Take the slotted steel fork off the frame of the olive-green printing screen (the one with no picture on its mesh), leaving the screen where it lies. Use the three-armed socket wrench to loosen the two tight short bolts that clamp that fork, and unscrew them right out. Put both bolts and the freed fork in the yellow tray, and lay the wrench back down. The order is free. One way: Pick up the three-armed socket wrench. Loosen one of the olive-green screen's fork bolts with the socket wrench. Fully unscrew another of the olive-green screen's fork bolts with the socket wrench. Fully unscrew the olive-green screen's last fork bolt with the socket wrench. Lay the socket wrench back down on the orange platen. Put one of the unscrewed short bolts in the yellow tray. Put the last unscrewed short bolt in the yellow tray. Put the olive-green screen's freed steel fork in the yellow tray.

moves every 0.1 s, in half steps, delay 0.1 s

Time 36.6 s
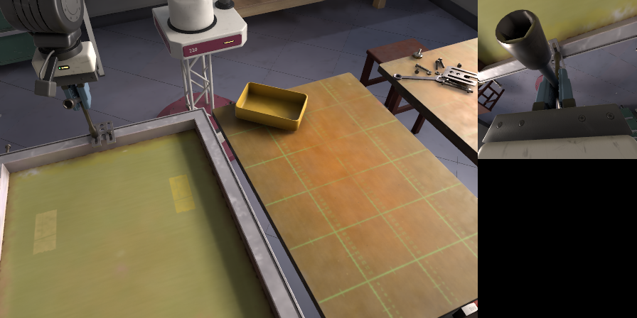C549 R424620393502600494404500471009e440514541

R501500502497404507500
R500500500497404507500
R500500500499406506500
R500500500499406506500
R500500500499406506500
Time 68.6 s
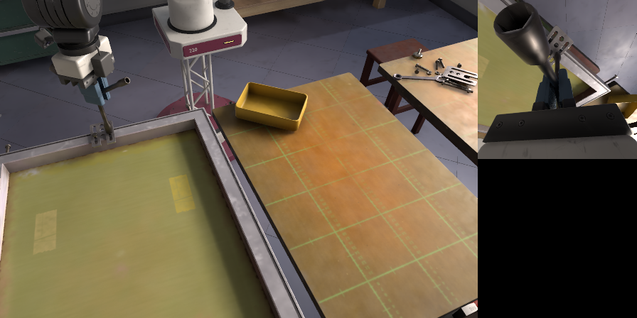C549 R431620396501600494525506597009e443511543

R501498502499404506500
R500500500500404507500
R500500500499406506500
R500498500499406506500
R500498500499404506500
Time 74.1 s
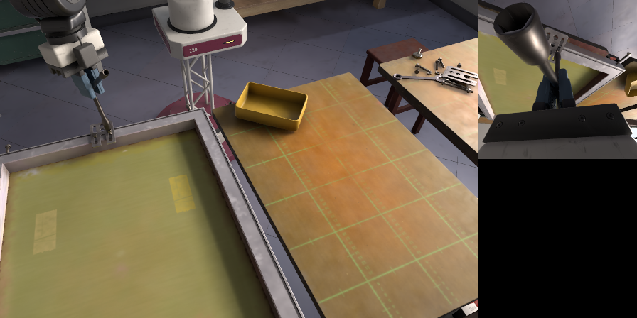C549 R428618398514598483561505579009e440508550

R501504521485564483500
R501504516489540490500
R500506507
R502506499
R503502493500500500500
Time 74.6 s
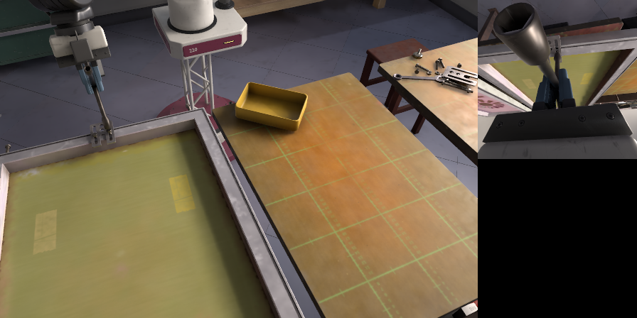C549 R428620403514593467591501541009e440504558

R504498491506500501500
R506498487512500504500
R508498486517500508500
R508496486520500509500
R508498486519500507500
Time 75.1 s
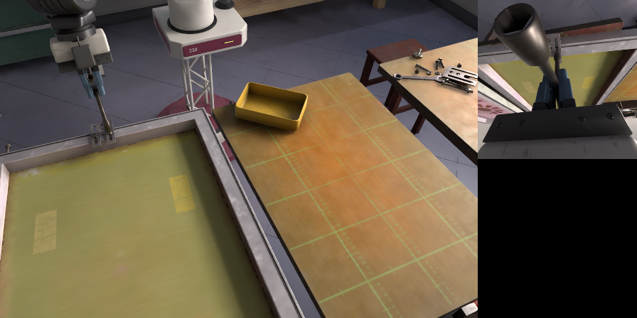C549 R429619400509597476592501540009e441506554

R505498485519500507500
R505500485519500507500
R506500487520500509500
R505502492514500508500
hold
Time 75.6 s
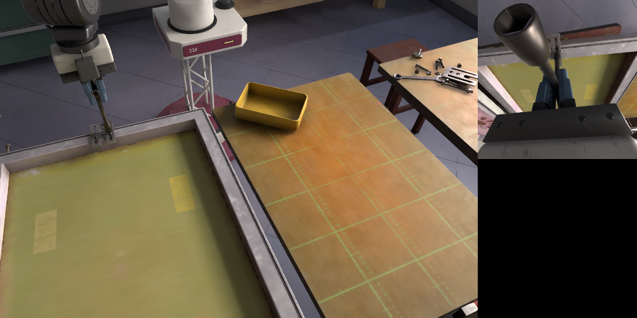C549 R431619396502600493592501540009e443510545

R500500500
hold
hold
R500498500500484500500
R500498500501462502500
R500500500500440504500
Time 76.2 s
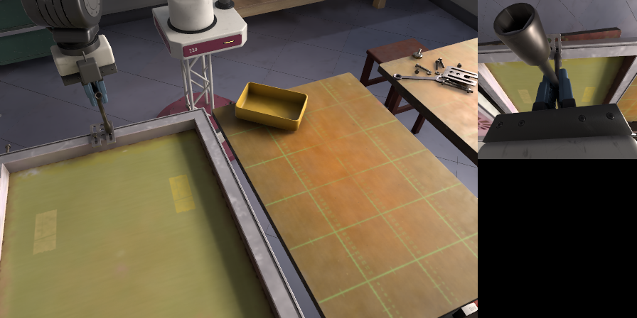C549 R431619396501600494588502548009e443511543

R500500500499424506500
R500498500499414506500
R500498500499408506500
R500500500499404506500
R500500500499404506500
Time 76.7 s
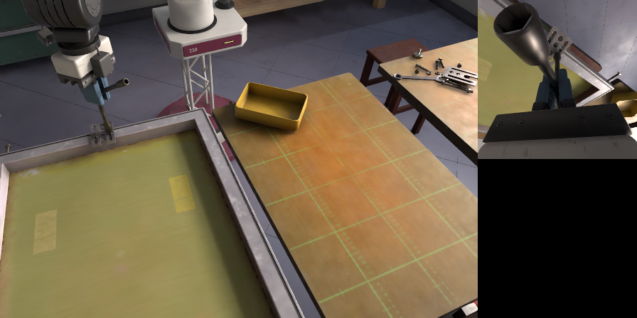C549 R431619396501600494530506595009e443511543

R500498500499406506500
R500498500497406507500
R500500500497404507500
R501500502499404506500
R501500502499404506500
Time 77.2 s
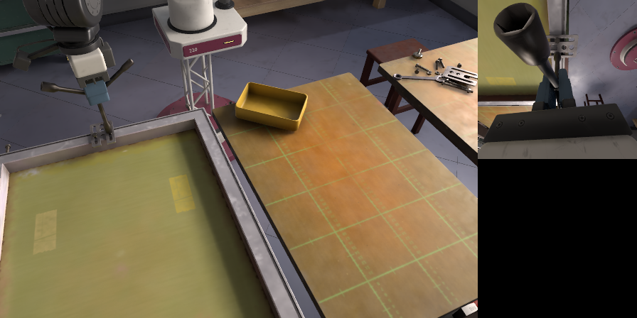C549 R431620396501600493444507583009e443511544

R500498500499406506500
R500498500500406507500
R500498500499404506500
R500498500497404507500
R500498500497404507500
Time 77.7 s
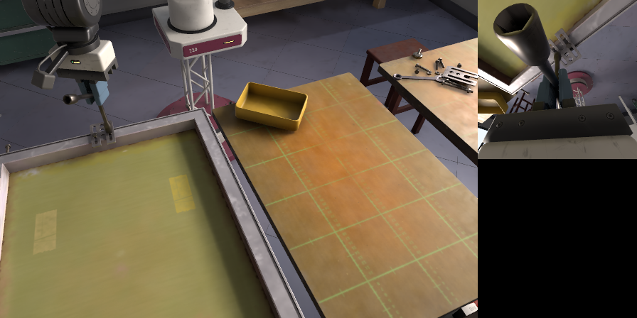C549 R431619396502600493400503509009e443511544

R500498500499404506500
R500500500499406506500
R500500500497406507500
R500498500497404507500
R500498500499404506500
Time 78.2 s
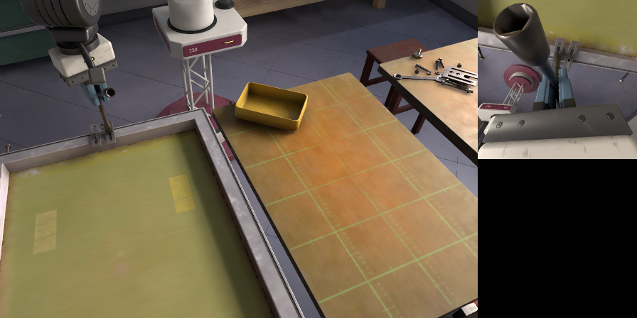C549 R431619396503600493431497428009e443511544

R500498500499404506500
R500500500497404507500
R501500502497406507500
R501500502499406506500
R502498499499404506500
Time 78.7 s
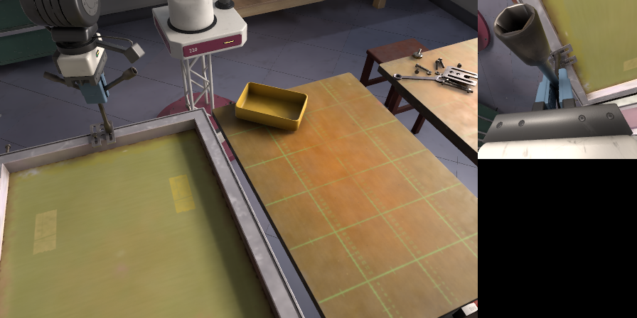C549 R431619396503600493513493401009e443511544

R500498500499404506500
R500500500499412506500
R500500500499424506500
R500496500499448503500
R501486502500482500500
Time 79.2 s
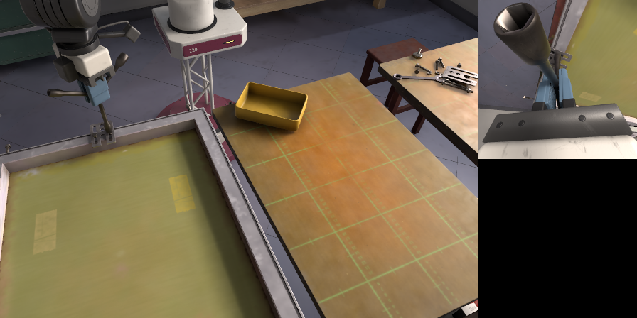C549 R431619396502600494580495440009e443512544

R501484502500512500500
R501490502501532497500
R500496500501550497500
R500498500502570496500
R500498500501584494500
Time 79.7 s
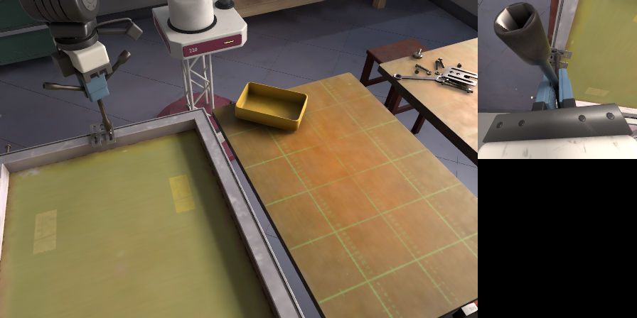C549 R431617396502600494562494422009e443511544

R500500500501592494500
R500498500501596494500
R500500500503596493500
R500498500502596492500
R500500500500596493500
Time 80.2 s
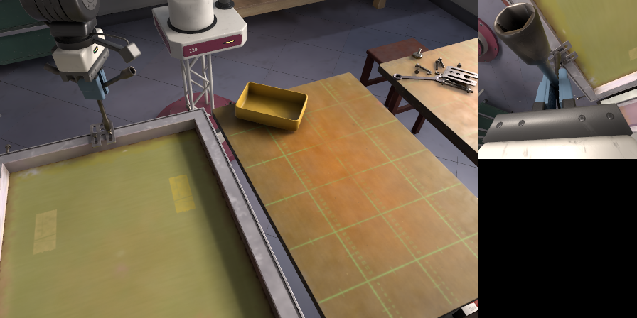C549 R431617396503600494480494402009e443511545

R500498500501594494500
R500500500503592493500
R500500500503592493500
R500500500501594494500
R500498500501594494500
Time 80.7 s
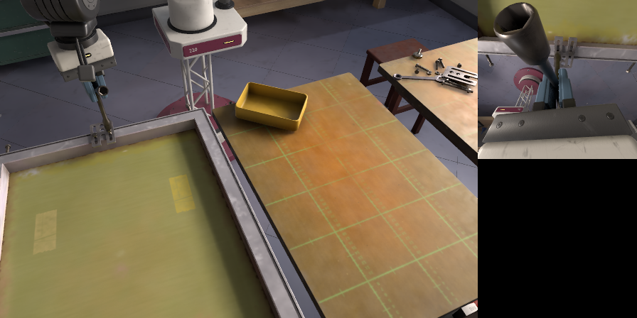C549 R431617396502600493412499453009e443511545

R500498500501592494500
R500498500501592494500
R500498500500594493500
R500500500500594493500
R500500500503592493500
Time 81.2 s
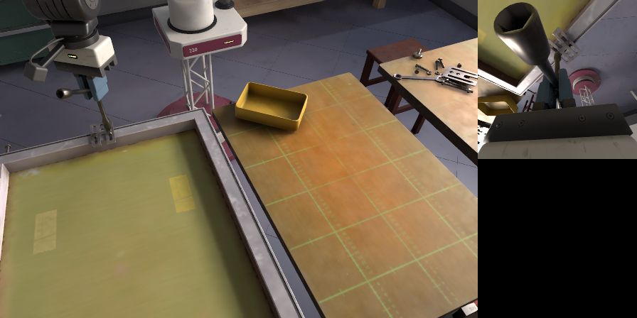C549 R431617396502600492407504538009e443510545

R500500500503592493500
R500498500501594494500
R500498500501594494500
R497498499503596489500
R489500502502602480500e487494498
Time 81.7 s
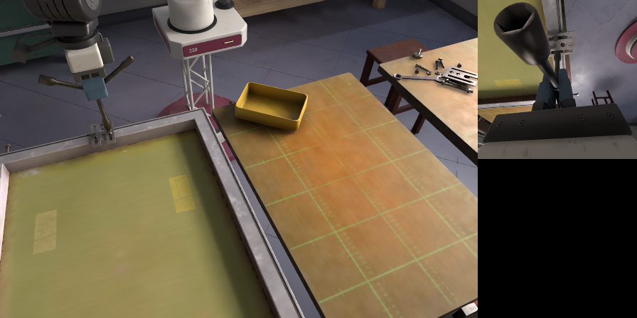C549 R431617396501600493470507595009e443511545

R485500507500608474500e483488506
R486502511498610473500
R489504516493606474500
R495502519490598476500
R499502522487584480500
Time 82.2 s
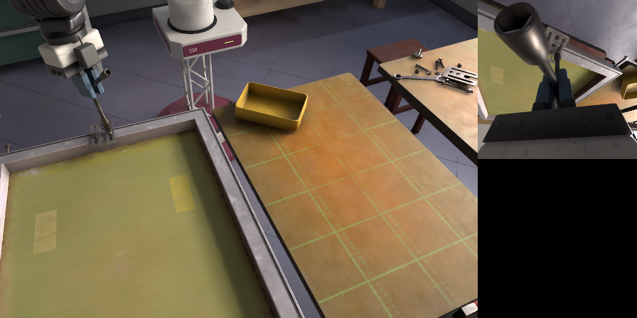C549 R428618399514597482564504577009e440508549

R501506521485568483500
R501504516485546488500
R501504509491522494500
R501506502
R501502494
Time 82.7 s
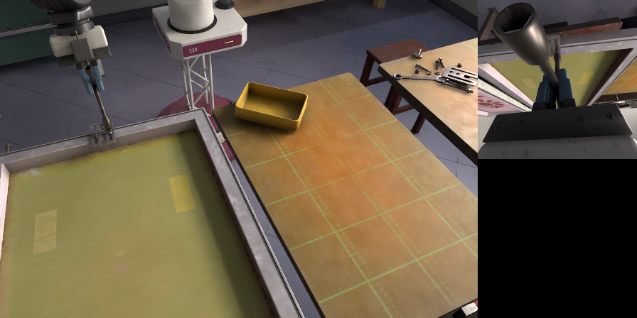C549 R428619403514593466591501540009e440503558

R502500492504500502500
R504498488510500505500
R508498486516500507500
R509498485519500507500
R507498484520500509500
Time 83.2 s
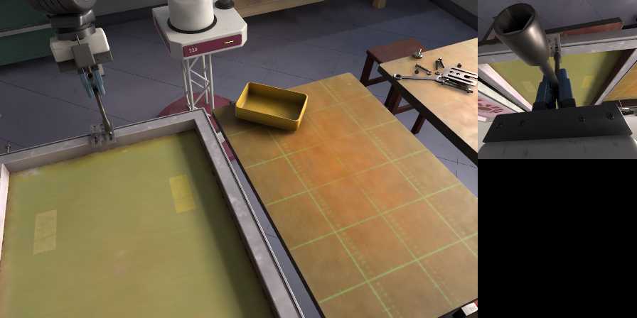C549 R429619400510596474592501540009e441505555

R505498485519500507500
R506500487519500507500
R506502487520500509500
R505502490517500508500
R502500496509500504500
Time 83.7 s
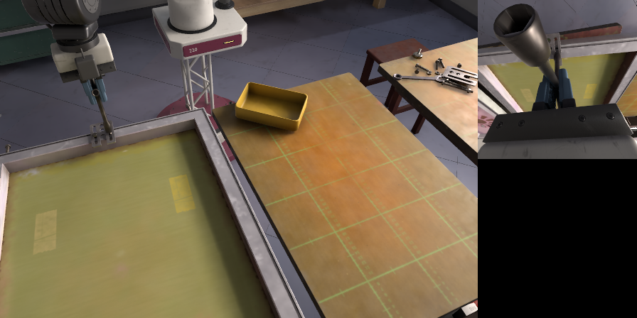C549 R431619396502600492591501540009e443509545

hold
hold
R500500500501478502500
R500500500499454503500
R500500500499434503500
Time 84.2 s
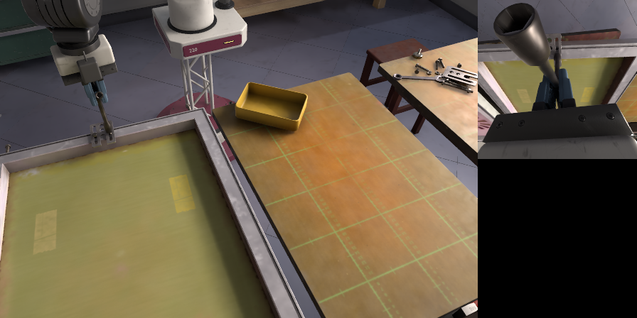C549 R431619396501600494586502550009e443511543

R500498500499420506500
R500498500499410506500
R500498500499406506500
R500498500497406507500
R501498502497406507500
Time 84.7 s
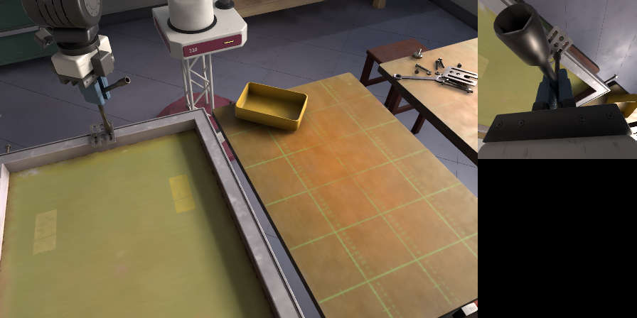C549 R431619396501600494525506597009e443511543

R500498500499404506500
R500500500500404507500
R500500500500406507500
R500498500497406507500
R500500500499404506500
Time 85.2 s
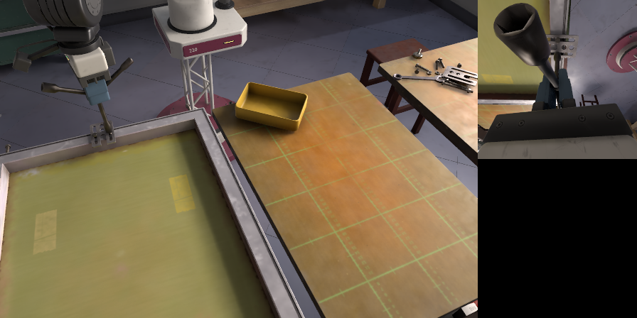C549 R431619396501600493440506580009e443510544

R500498500499404506500
R500500500499404506500
R500498500497404507500
R500500500497406507500
R500500500499406506500
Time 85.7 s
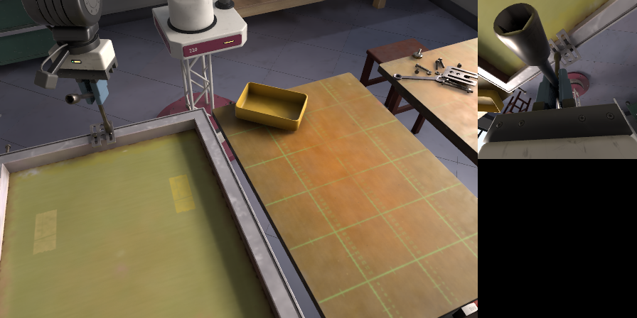C549 R431619396502600492400502503009e443510544

R500500500499404506500
R500500500497404507500
R500498500497404507500
R500498500499406506500
R500498500499406506500
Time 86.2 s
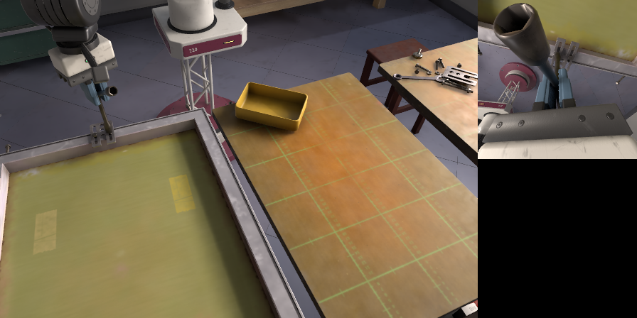C549 R431619396503600493435496424009e443511544

R500498500497404507500
R500498500497404507500
R500498500499404506500
R500500500499404506500
R502500499497406507500
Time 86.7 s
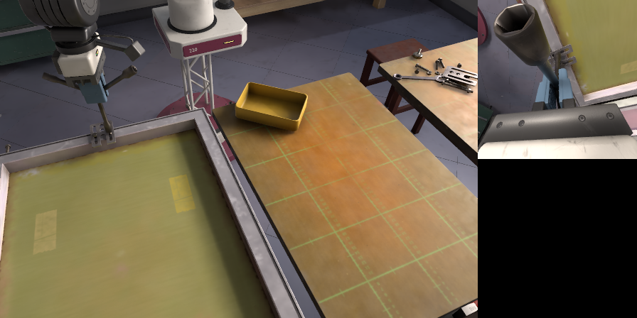C549 R431619396503600494519493402009e442511544

R503498501497406507500
R501498502499414506500
R500498500500428504500
R500494500499460503500
R501486502500492500500
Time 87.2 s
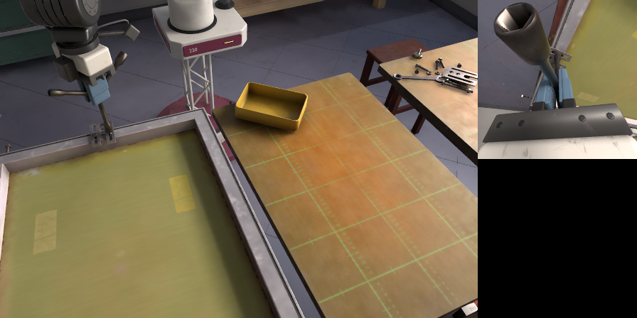C549 R431619396502600494581495442009e443511544

R499486503501518497500
R500492500501536497500
R500496500501556497500
R500498500501576494500
R500498500501588494500
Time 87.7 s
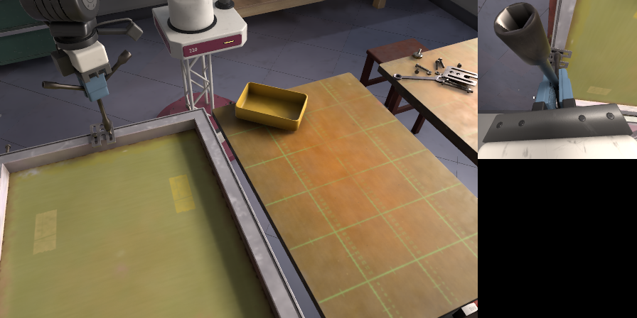C549 R431617396503600494559493419009e443511544

R500500500503594493500
R500498500503596493500
R500500500503596493500
R500498500501596494500
R500500500501594494500
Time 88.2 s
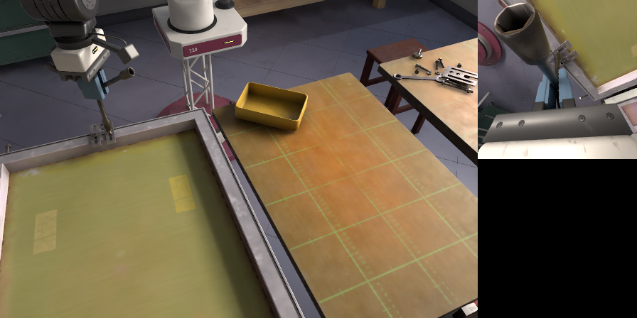C549 R431617396503600493475494403009e443511545

R500498500501594494500
R500500500501594494500
R500498500500592493500
R500498500502592492500
R500498500503594493500
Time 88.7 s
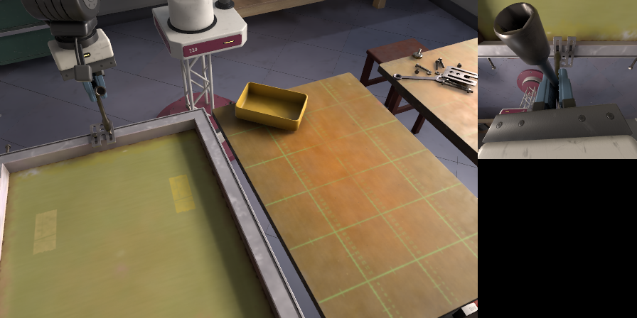C549 R431617396502600492409499458009e443510545

R500500500501594494500
R500500500501592494500
R500498500501592494500
R500500500503594493500e501492497
R500498500500594493500
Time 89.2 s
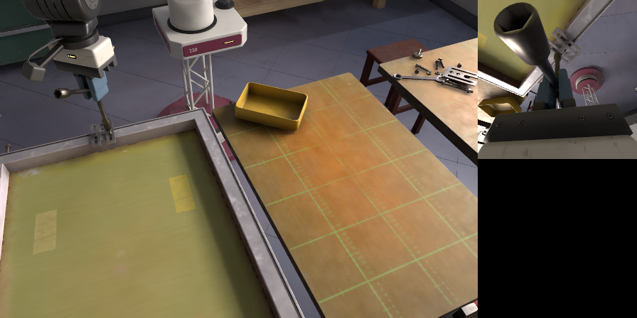C549 R431617396501600493409504542009e443510545

R500500500501592494500
R500498500501592494500
R500500500503594493500
R496500500503598486500
R488500503502604477500
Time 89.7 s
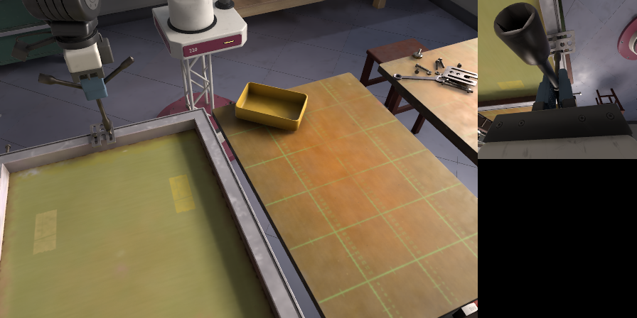C549 R431617396502600494475507597009e443510544

R486500508499610472500
R487502513495610473500
R492504517491604475500
R495504519491594477500
R498502520486578481500
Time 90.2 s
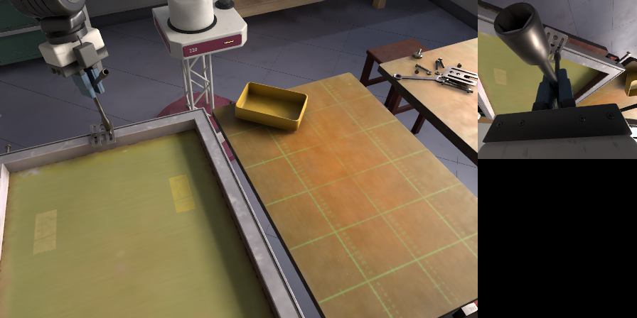C549 R428618399515597481568504573009e440507550

R499504522483562484500
R501504516489540490500
R501504506495516496500
R502506499
R501502494500500500500
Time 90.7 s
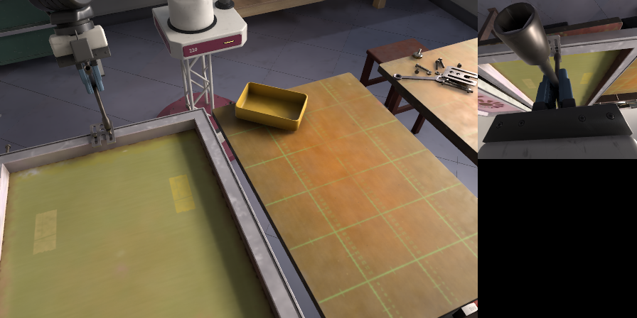C549 R428619402514593466591501541009e440503558

R504498491506500501500
R506498487512500504500
R507498484517500508500
R508498483520500509500
R508496486520500509500
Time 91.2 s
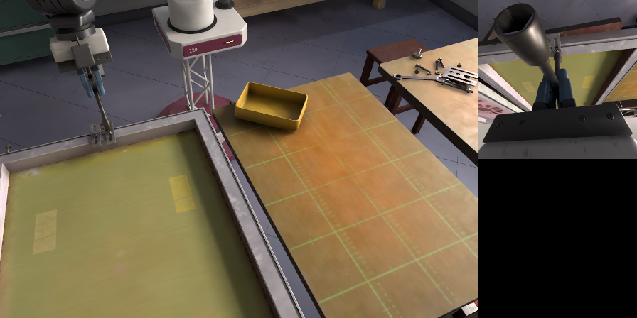C549 R429619400510596475592501540009e441505554

R506500487519500507500
R504500488519500507500
R506504487520500509500
R504500491514500508500
R502502496507500503500
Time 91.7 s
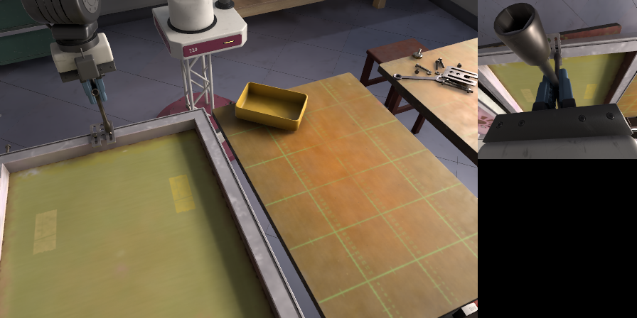C549 R431619396502600493591501540009e443509545

hold
hold
R500498500500478500500
R500498500499454503500
R500498500499434506500
